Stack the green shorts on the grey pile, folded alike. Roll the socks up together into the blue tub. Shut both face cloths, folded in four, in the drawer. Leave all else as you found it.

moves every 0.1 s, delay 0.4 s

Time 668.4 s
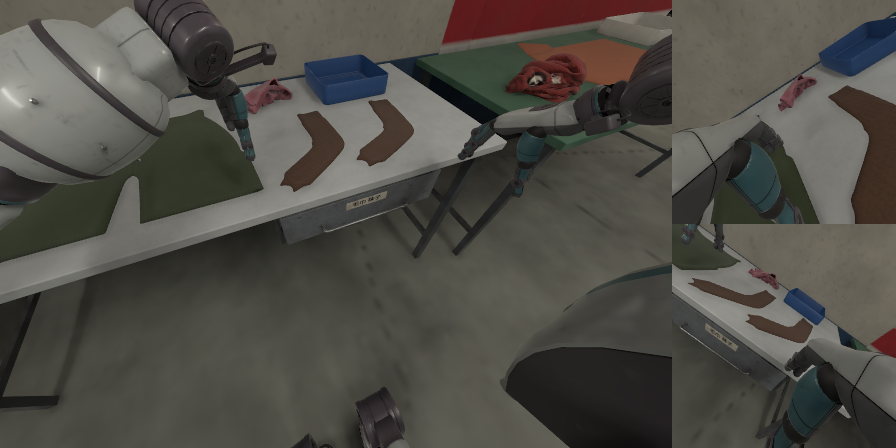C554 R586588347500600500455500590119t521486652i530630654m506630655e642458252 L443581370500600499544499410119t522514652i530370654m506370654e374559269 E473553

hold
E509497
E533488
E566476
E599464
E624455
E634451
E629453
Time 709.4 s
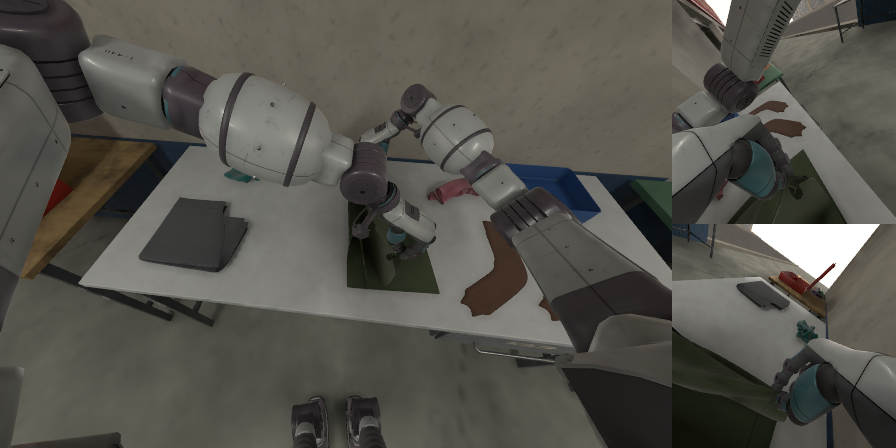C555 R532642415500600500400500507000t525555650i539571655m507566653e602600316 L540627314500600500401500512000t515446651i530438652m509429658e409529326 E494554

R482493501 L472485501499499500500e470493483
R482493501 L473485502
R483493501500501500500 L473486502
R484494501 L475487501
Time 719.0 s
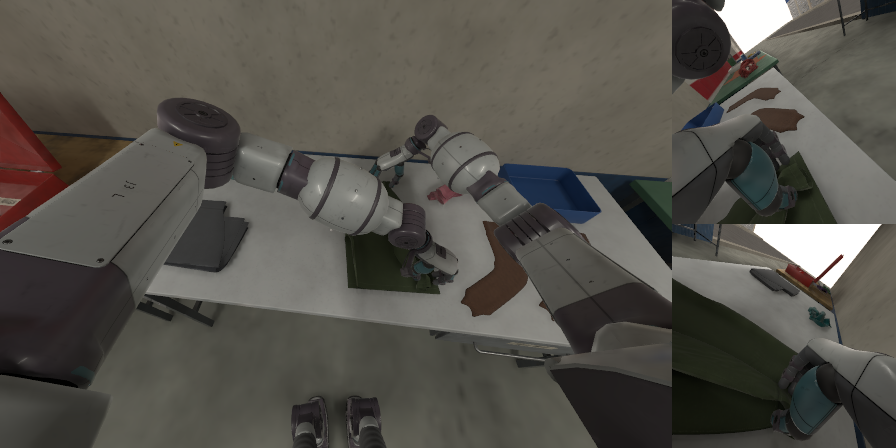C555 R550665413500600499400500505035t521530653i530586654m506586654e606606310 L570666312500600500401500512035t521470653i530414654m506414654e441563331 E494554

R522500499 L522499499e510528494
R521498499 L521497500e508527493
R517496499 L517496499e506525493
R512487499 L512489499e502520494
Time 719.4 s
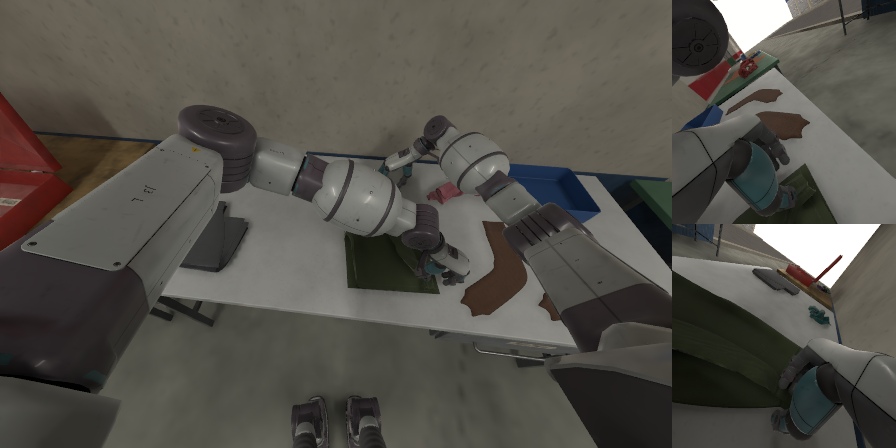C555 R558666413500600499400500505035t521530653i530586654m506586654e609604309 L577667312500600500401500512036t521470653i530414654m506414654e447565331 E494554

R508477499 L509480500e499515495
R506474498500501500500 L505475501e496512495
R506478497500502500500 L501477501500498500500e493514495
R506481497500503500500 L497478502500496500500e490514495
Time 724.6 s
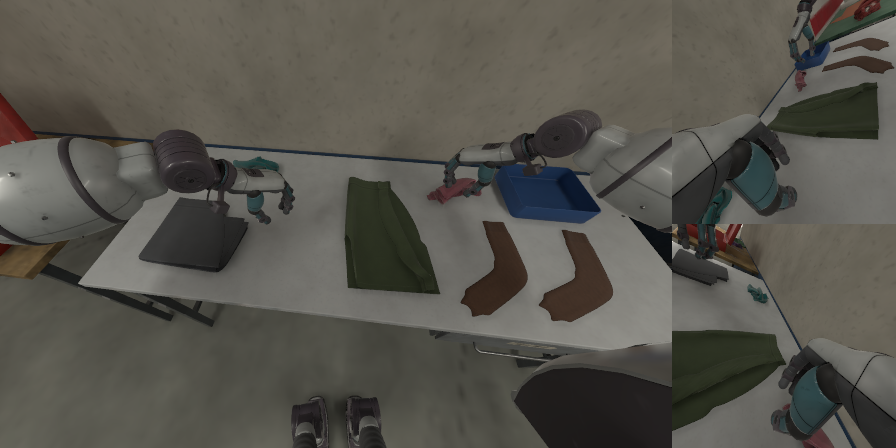C555 R592624368500600501433500574035t521530653i530586654m506586654e666565251 L458624343500600500425500433035t521470653i530414654m506414654e340559266 E494554

R477503497500504500500t500489500i500511500m500511500
R475504496500505500500t500489500i500511500m500511500
R473505496500506500500t500489500i500511500m500511500
R470508496500506500500t500489500i500511500m500511500
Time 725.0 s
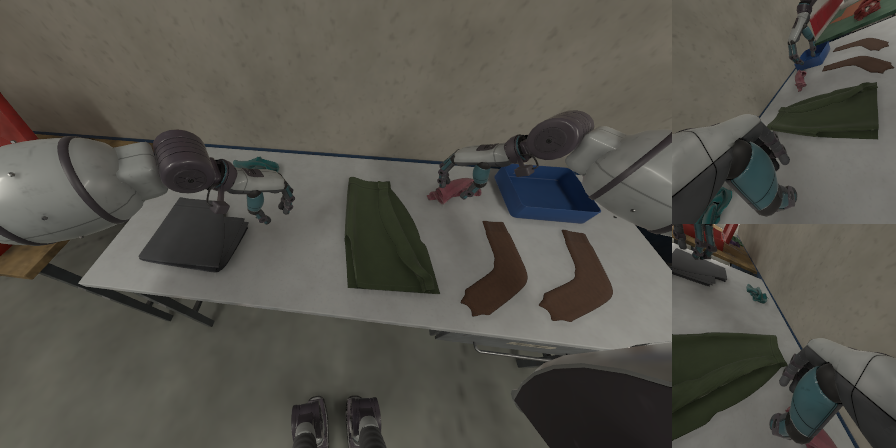C555 R587625367500600500435500576050t521523653i530593654m506593654e666567252 L458624343500600500425500433035t521470653i530414654m506414654e340559267 E494554

R468511495500506500500t500489500i500510500m500511500
R466513495500507500500t500489500i500510500m500511500
R465514495500508500500t500488500i500510500m500511500
R465518494499508500500t500489500i500511500m500511500
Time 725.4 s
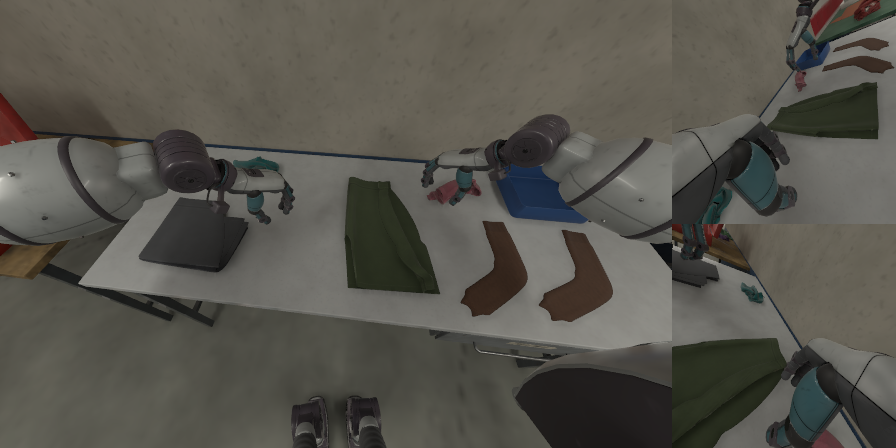C555 R576627366500600500442500581078t521509653i530607654m505607655e663574256 L458624343500600500425500433035t521470653i530414654m506414654e340559267 E494554

R466520495499508500500t501490499i500506501m500510500
R468521495500509500500i500506499
R470522495500509499500t500497499
R472523496500508499500
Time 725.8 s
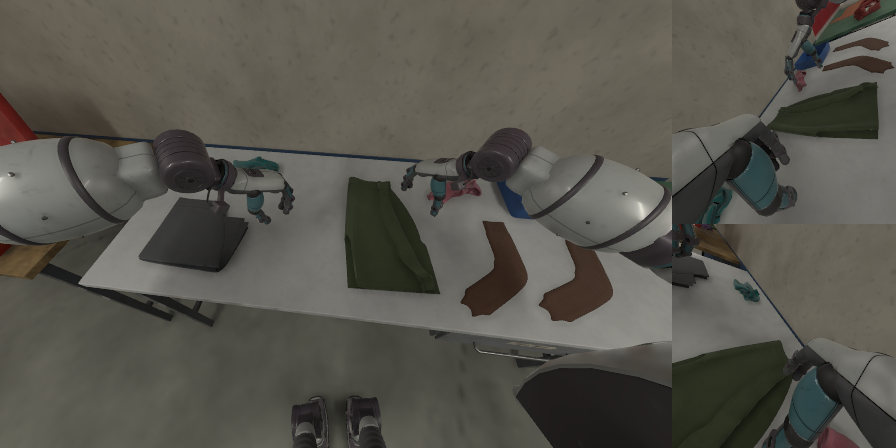C555 R564632364500600499450501586103t521496653i530620654m505620655e658585261 L458624343500600500425500433035t521470653i530414654m506414654e340559267 E494554

R475523496500507500500
R479522496500507500500
R482522497500505499500
R485522498500504499500
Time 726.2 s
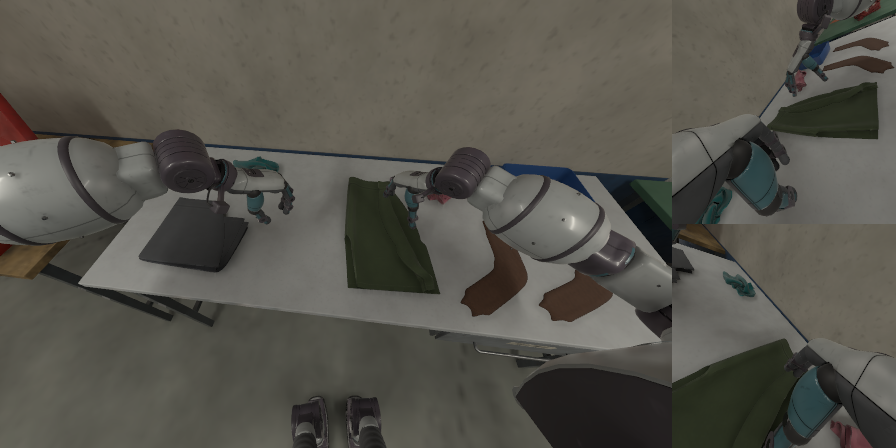C555 R549642362500600498463502593119t522487652i530629654m505630655e648600266 L458624343500600500425500433035t521470653i530414654m506414654e340559267 E494554

R487521498500503500500
R490521498500502500500
R492519498500501500500
R493518498500501500500e494507498
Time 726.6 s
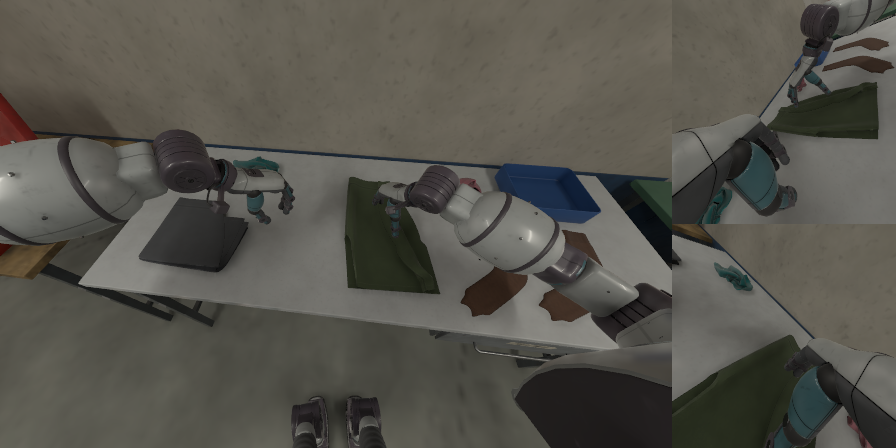C555 R540652360500600498472502596119t521486652i530629654m505630655e640611268 L458624343500600500425500433035t521470653i530414654m506414654e340559267 E494554

R494516499500501500500
R496509500501501500500
hold
hold
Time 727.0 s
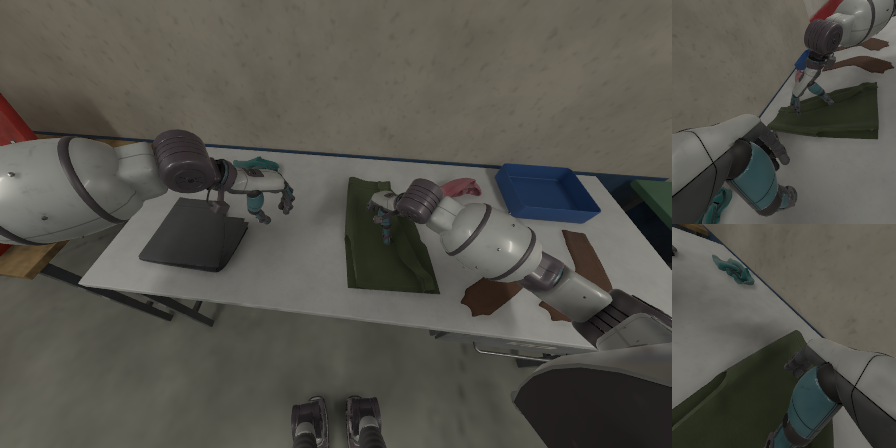C555 R536659360500600498475502597119t521486652i530629654m505630655e635618267 L458624343500600500425500433035t521470653i530414654m506414654e340559267 E494554

hold
hold
hold
hold
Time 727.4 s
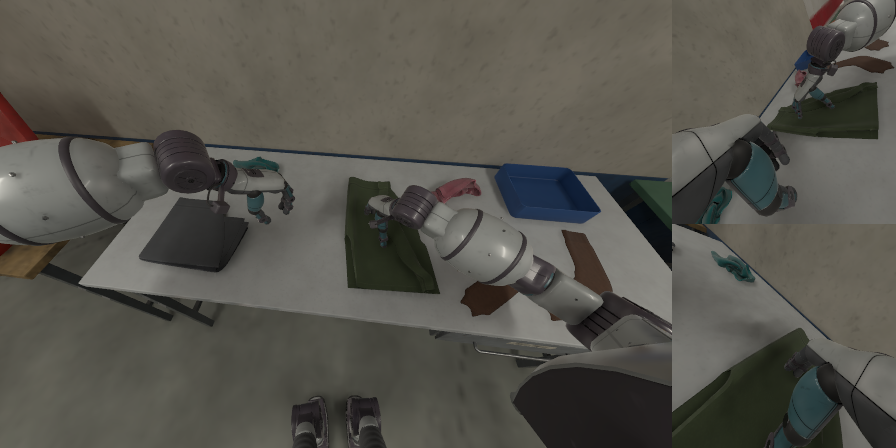C555 R534664360500600498476502597119t521486652i530629654m505630655e633620266 L458625343500600500425500433035t521470653i530414654m506414654e340559267 E494554

R500501500
hold
R500502500
R500502500
R500503500
R500503500
hold
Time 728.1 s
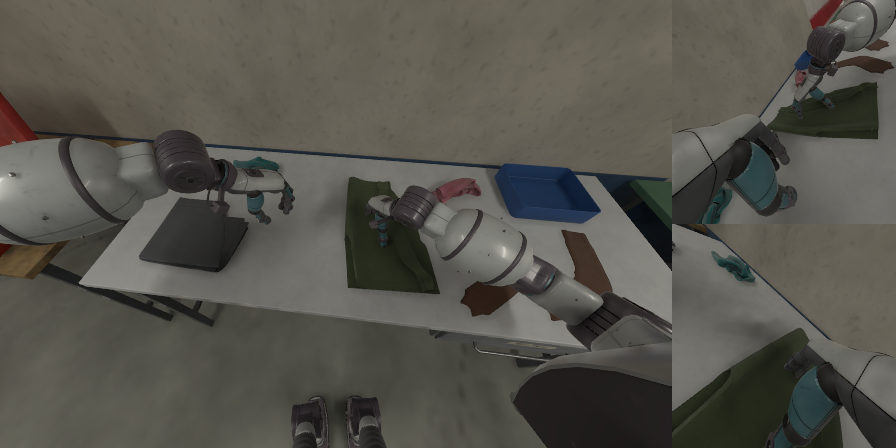C555 R534664360500600498476502597119t521486652i530629654m505630655e633620266 L458625343500600500425500433035t521470653i530414654m506414654e340559267 E494554

R501502500
R501503500
R500503500
R500502500
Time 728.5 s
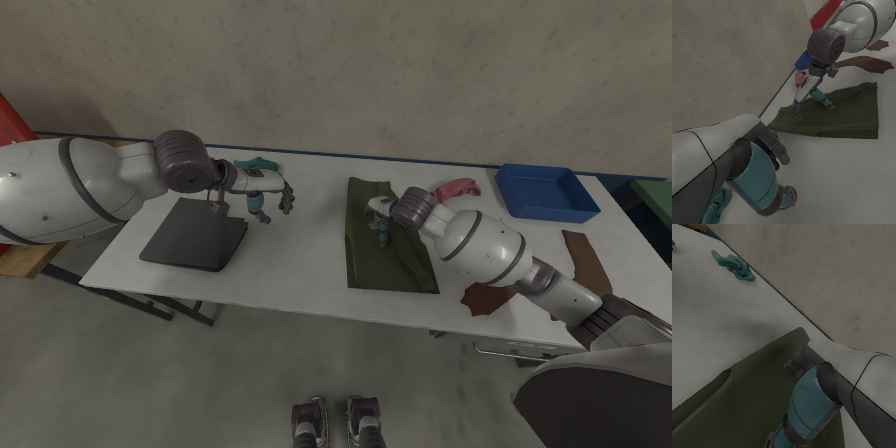C555 R534665360500600498476502597119t521486652i530629654m505630655e633620266 L458625343500600500425500433035t521470653i530414654m506414654e340559267 E494554

R500502500
R500503500
R500503499
R500502500
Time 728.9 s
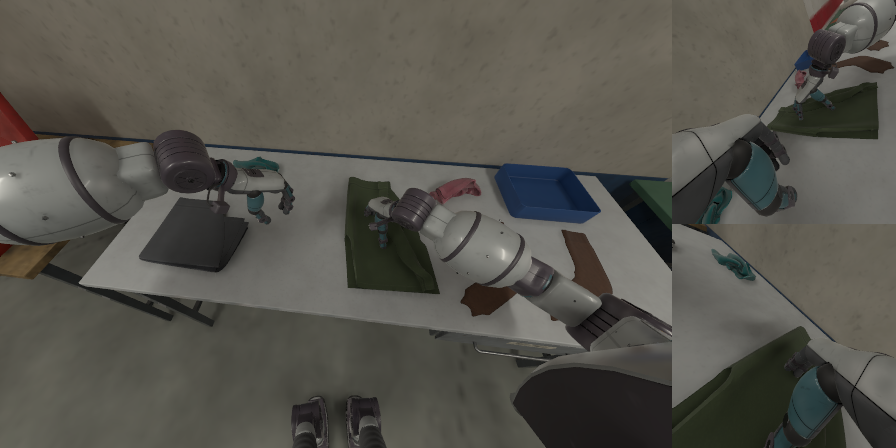C555 R534666360500600498476502597119t521486652i530629654m505630655e633620266 L458625343500600500425500433035t521470653i530414654m506414654e340559267 E494554

R500502500
R500502500
R500503500
R500502500
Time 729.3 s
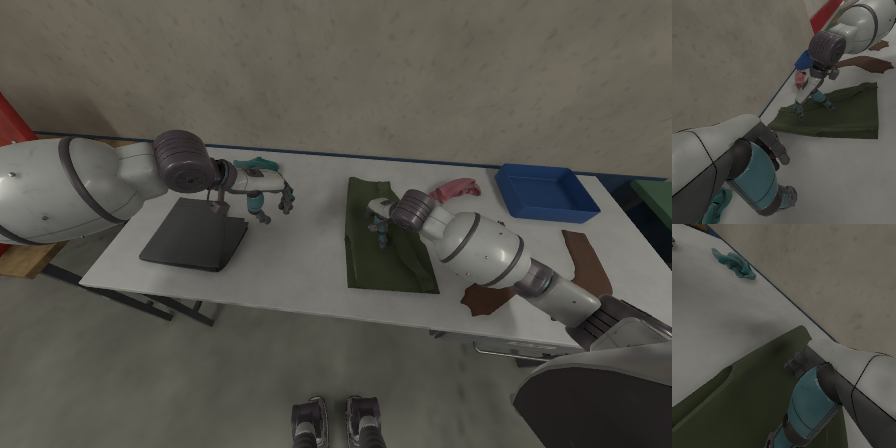C555 R534667360500600498476502597119t521486652i530629654m505630655e633621265 L458625343500600500425500433035t521470653i530414654m506414654e340559267 E494554

R500502500
R500503500m501501500
hold
R500499500
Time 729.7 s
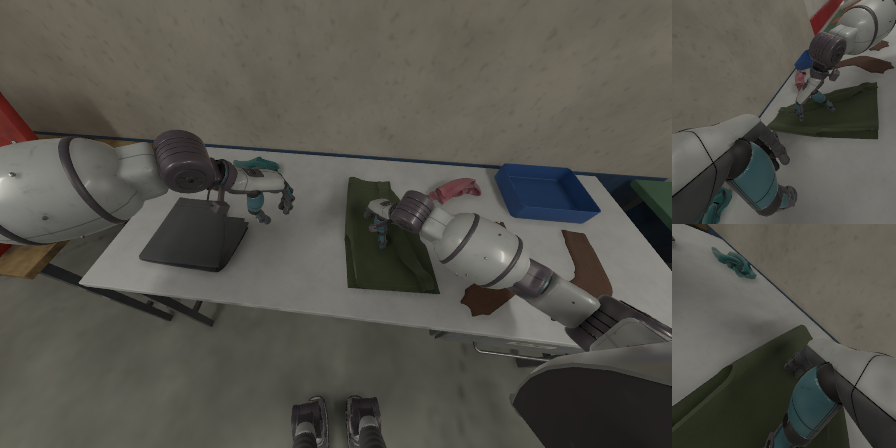C555 R534668360500600498476502597119t521486652i530629654m505630655e633621265 L458625343500600500425500433035t521470653i530414654m506414654e340559267 E494554

hold
hold
hold
hold
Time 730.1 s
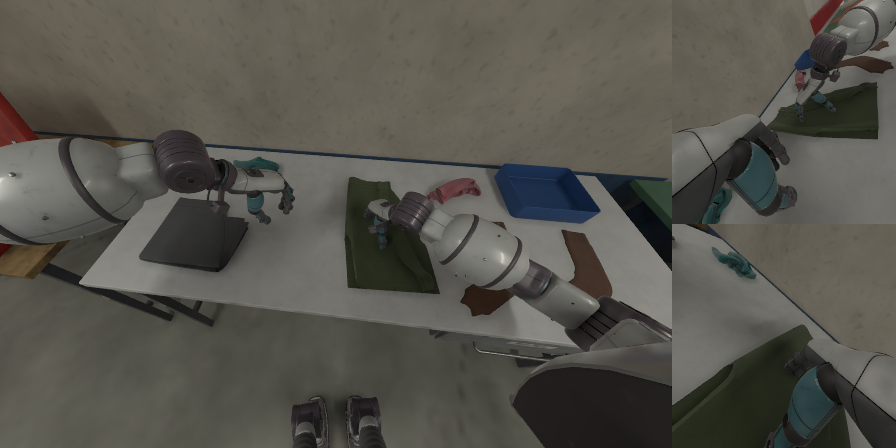C555 R534669360500600499476501597119t521486652i530629654m506630655e633621265 L458625343500600500425500433035t521470653i530414654m506414654e340559267 E494554

hold
R505501501501500500500m500500499
R509501501502500501500
R512501501502500501500
R513500501m499501500
R514500501501501500500
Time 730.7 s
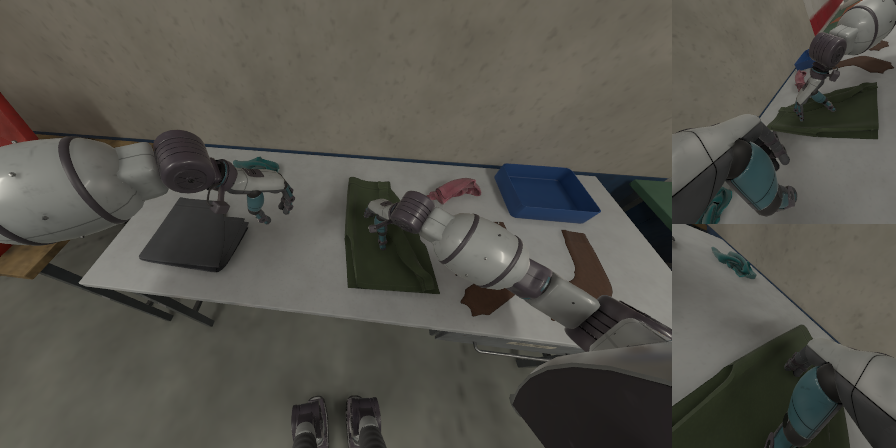C555 R534668360500600498476502597119t521486652i530629654m506630655e633621265 L458625343500600500425500433035t521470653i530414654m506414654e340559267 E494554

R515500502m500500501
R516501502500501500500
R518500502
R520500502500501500500
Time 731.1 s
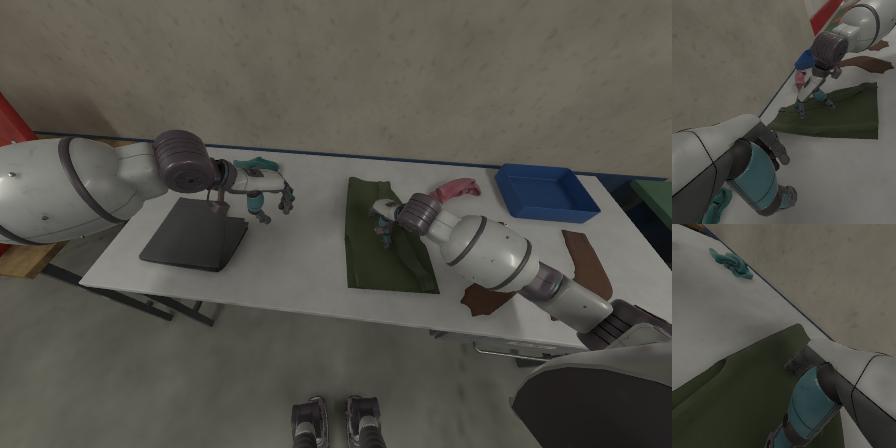C555 R538668360499600501476499597119t521486652i530629654m506630654e636619262 L458625343500600500425500433035t521470653i530414654m506414654e340559267 E494554

R521500501500502500500
R523501501
R524500502500501500500
R526500502500502500500
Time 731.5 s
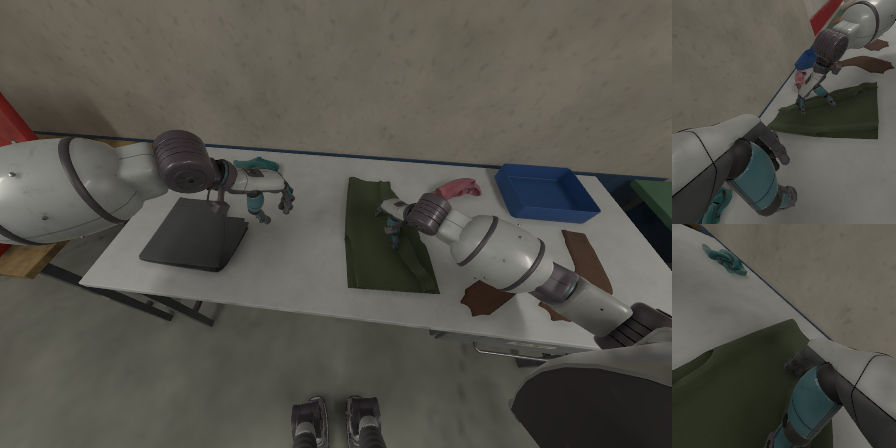C555 R546668361499600501477498597119t521486652i530629654m506631655e640615259 L458625343500600500425500433035t521470653i530414654m506414654e340559267 E494554

R527500501500502500500
R529500502e516479493
R530500502500501500500m499499500
R532501502500502500500
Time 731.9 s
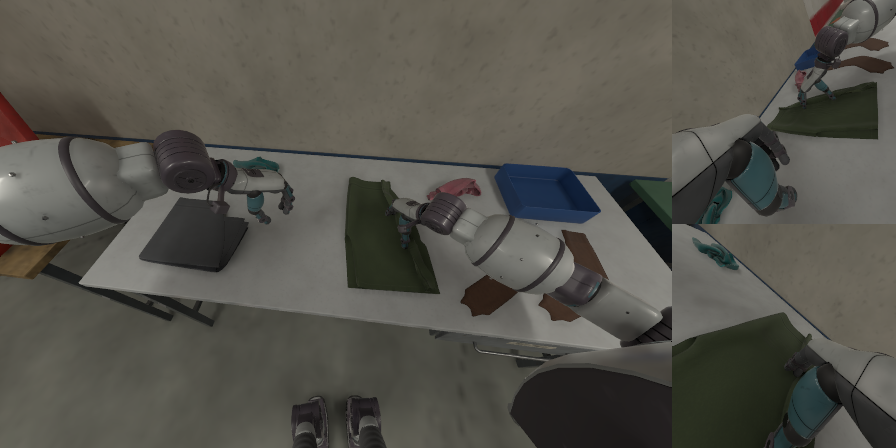C555 R555668362499600502479498598119t521486652i530629654m506631655e646610256 L458625343500600500425500433035t521470653i530414654m506414654e340559267 E494554

R533501502
R533500502500501500500
R531500501500501500500
R527500501500501500500
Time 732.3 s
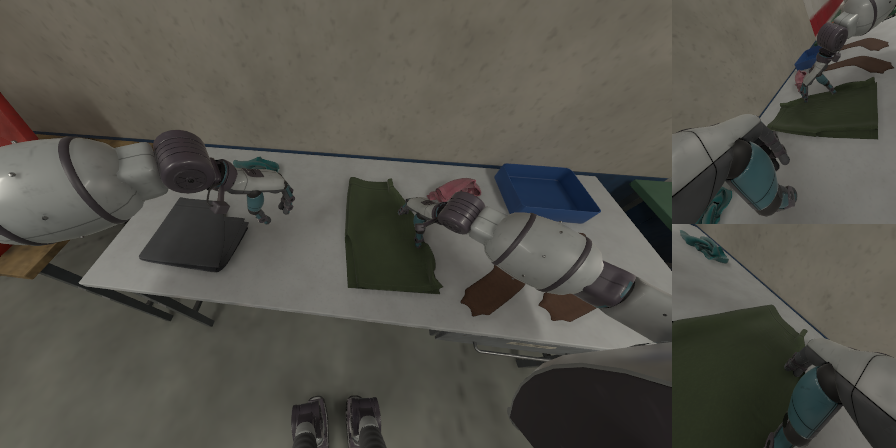C555 R568668362500600502481498598119t521486652i530629654m506631655e652601253 L458625343500600500425500433035t521470653i530414654m506414654e340559267 E494554

R523500501500501500500
R519500501500501500500
R515499500500501500500
R511496500499502500500
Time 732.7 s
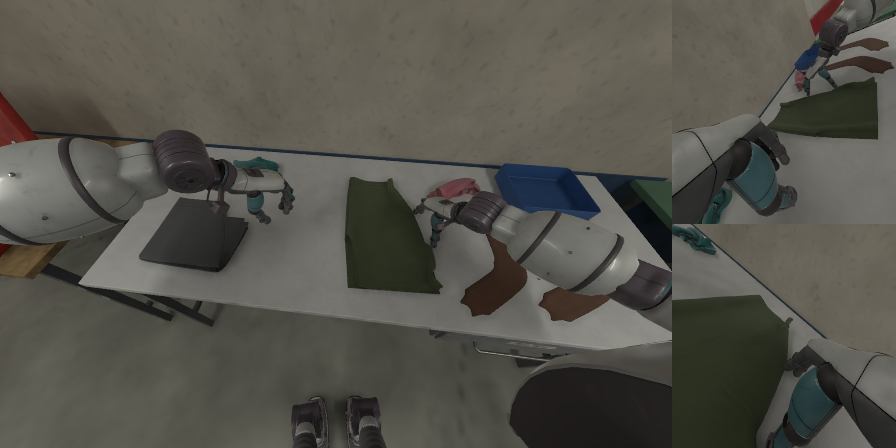C555 R581669363499600502483498598119t521486652i530629654m505630655e658592249 L458625343500600500425500433035t521470653i530414654m506414654e340559267 E494554

R509493500499503500500
R507489500499503499500
R505487499499503499500
R504484500
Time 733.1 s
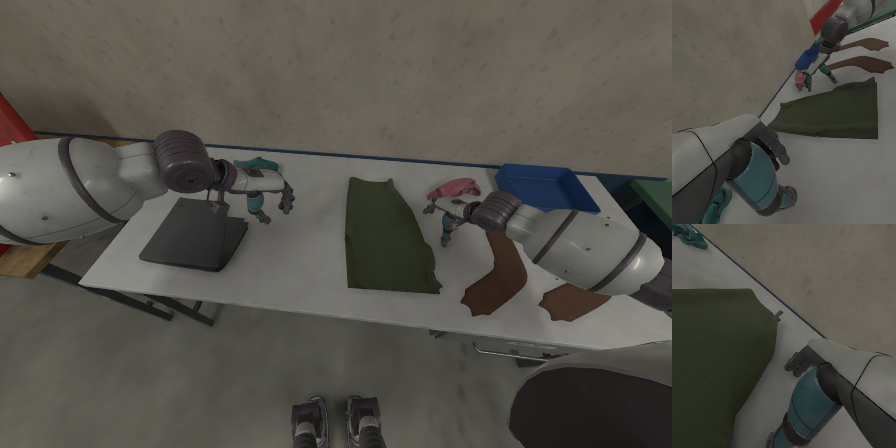C555 R590668363499600502484498599119t521486652i530629654m505630655e661586246 L458625343500600500425500433035t521470653i530414654m506414654e340559267 E494554

R503485500499502500500
R503484501499502500500
R502486500
R501492500500501500500
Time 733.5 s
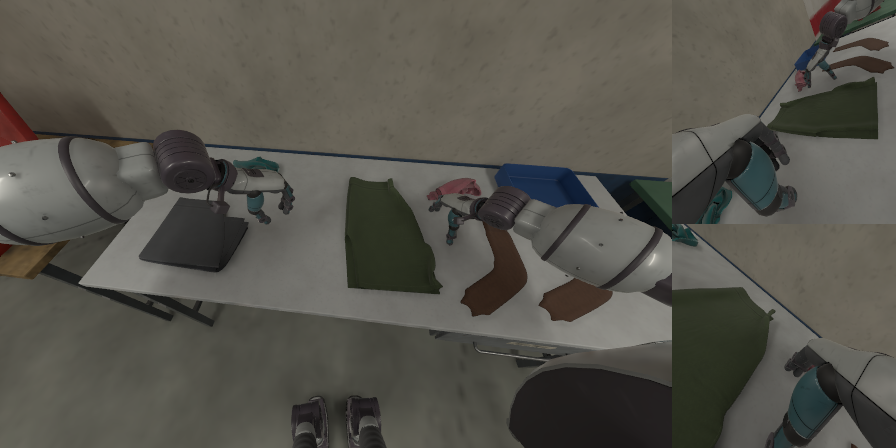C555 R593664363500600500488500599119t521486652i530629654m505630655e663583246 L458625343500600500425500433035t521470653i530414654m506414654e340559267 E494554

R500498500
hold
hold
R497499500t500506502i500498501m500499500 L506502502500498500500t500502500i500498500m500498500
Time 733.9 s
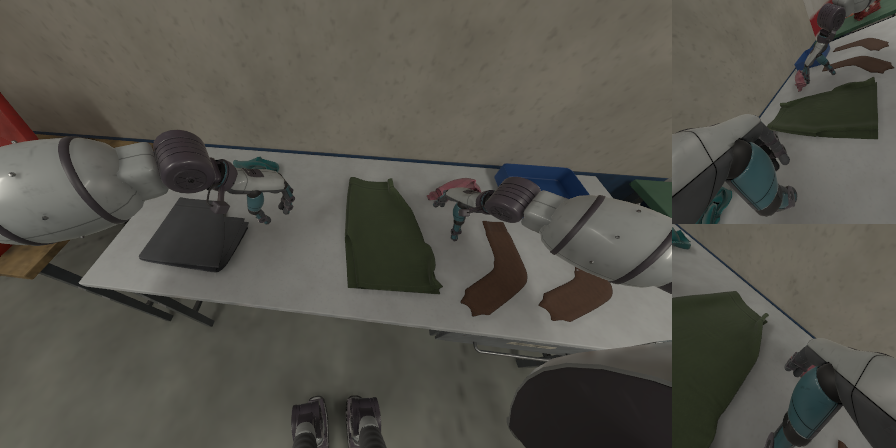C555 R594658363500600499491501600119t521486652i530629654m505630655e664578246 L458625343500600500425500433035t521470653i530414654m506414654e340559267 E494554

R495499499t500510502i500495501m500495500 L512505505500496499500t500506500i500494500m500494500
R493499498500500501500t500512501i500492501m500492500 L516507506500496499500t500509500i500491500m500491500
R493499498t500511500i500491500m500490500 L517507507500495500500t500510500i500489500m500490500
R491499498500501501500t500509500i500490500m500489500 L519508507500494500500t500511500i500489500m500490500
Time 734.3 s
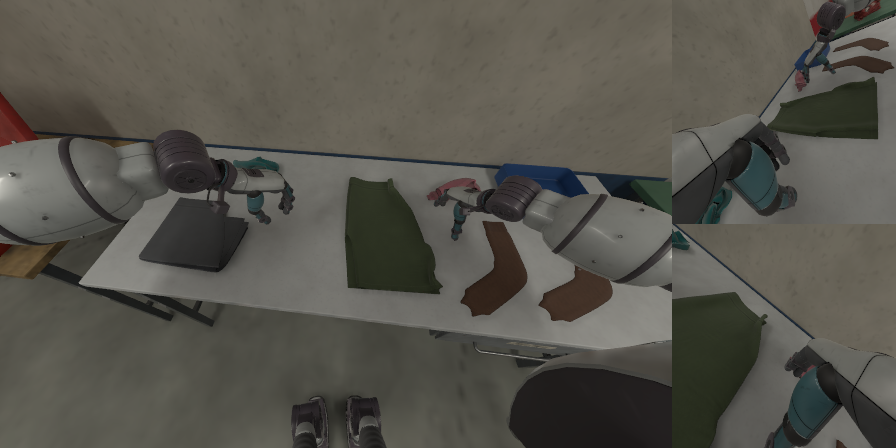C555 R594657363500600499491501600119t521487652i530629654m505630655e664578246 L458625343500600500426500433036t521470653i530414654m506414654e340559267 E494554

R490499498t500509500i500490500m500489500 L521510508500494499500t500509500i500492500m500492500
R489499497500500501500t500510500i500490500m500489500 L524512509500493499500
R489498497500500501500t500503500i500490500m500489500 L526513509500492499500e519514523
R487499497500501501500t500502500i500496500m500495500e498504502 L528516509500491499500
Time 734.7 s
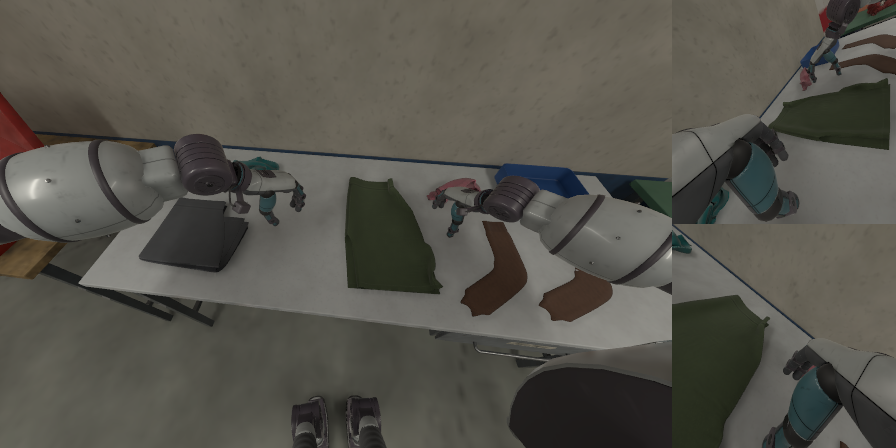C555 R591656362499600500492500600098t521501654i530619655m506620655e664579247 L465628346501600499431500428056t521480653i530403654m506403654e344562272 E494554

R485499497501501502500t500502500i500496500m500496500 L530517511500491499500
R484500497 L532519511500490498500
R484501496500501501500 L532521510500490498500
R484499496500501502500i500499500m500499500 L532521510500490499500
